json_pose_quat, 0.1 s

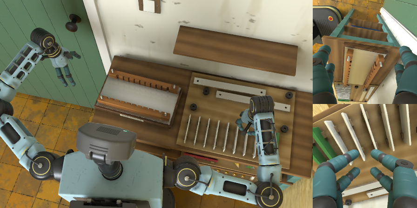R 316 -493 107, 2 0 -100, 52 85 1, 19, tips 19 -18 131, 19 18 131, -19 18 131, -19 -17 131. L 512 245 185, -1 -24 -97, 100 -1 0, 112, tips 19 66 131, 19 -66 131, -19 -66 131, -19 66 131. Base. Camera -209 -183 1409, 43 5 -90, 5 -100 -3
{"right": {"position": [0.316, -0.493, 0.107], "rotation": [0.012, 0.273, 0.962, 0.003], "gripper": 0.019, "thumb": [0.019, -0.018, 0.131], "index": [0.019, 0.018, 0.131], "middle": [-0.019, 0.018, 0.131], "ring": [-0.019, -0.017, 0.131]}, "left": {"position": [0.512, 0.245, 0.185], "rotation": [0.084, 0.707, 0.697, -0.088], "gripper": 0.112, "thumb": [0.019, 0.066, 0.131], "index": [0.019, -0.066, 0.131], "middle": [-0.019, -0.066, 0.131], "ring": [-0.019, 0.066, 0.131]}, "base": [0.000, 0.000, 0.000]}

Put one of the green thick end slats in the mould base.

{"right": {"position": [0.284, -0.555, 0.102], "rotation": [0.007, 0.188, 0.982, -0.004], "thumb": [0.019, -0.017, 0.131], "index": [0.019, 0.018, 0.132], "middle": [-0.019, 0.017, 0.132], "ring": [-0.019, -0.018, 0.132]}}
